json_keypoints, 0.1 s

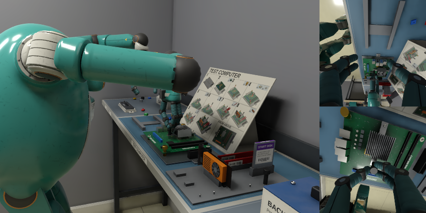R 425 -72 927, 0 -1 -100, 31 -95 1, 7, tips 0 -13 145, 12 11 147, -12 11 147. L 407 166 1013, 0 -38 -93, 100 0 0, 68, tips 0 43 145, 12 -42 147, -12 -42 147. Base. Camera 45 -966 1223, 35 91 -23, 94 -35 2
{"right": {"points": [424.5, -70.9, 1046.9, 420.4, -58.7, 926.8, 428.9, -84.5, 927.0], "thumb": [0.0, -12.8, 145.3], "index": [11.5, 11.4, 146.5], "middle": [-11.5, 11.5, 146.5]}, "left": {"points": [407.2, 211.9, 1123.9, 451.1, 166.2, 1013.0, 363.3, 166.5, 1012.9], "thumb": [0.0, 43.2, 145.3], "index": [11.5, -41.6, 146.6], "middle": [-11.5, -41.8, 146.5]}, "base": [0.0, 0.0, 0.000]}

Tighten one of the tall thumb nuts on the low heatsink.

{"right": {"points": [424.8, -70.7, 1047.4, 427.3, -61.9, 927.3, 424.1, -81.7, 927.5], "thumb": [0.0, 0.0, 140.0], "index": [11.5, 1.6, 142.6], "middle": [-11.5, 2.1, 142.9]}, "left": {"points": [407.5, 211.7, 1123.5, 451.5, 166.0, 1012.5, 363.3, 166.3, 1012.4], "thumb": [0.0, 43.4, 145.3], "middle": [-11.5, -42.6, 146.5]}}
